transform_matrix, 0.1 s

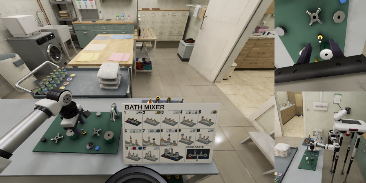R 552 301 947, 0 0 -100, -100 -5 0, 51. Base. Camera 254 0 1461, 75 0 -66, 0 -100 0
matrix: 0.050 -0.999 0.005 0.552 -0.999 -0.050 0.002 0.301 -0.001 -0.005 -1.000 0.947; gripper: 0.051
base: 0.000 0.000 0.000

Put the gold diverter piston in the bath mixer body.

matrix: 0.050 -0.999 0.005 0.552 -0.999 -0.050 0.003 0.301 -0.002 -0.005 -1.000 0.924; gripper: 0.025
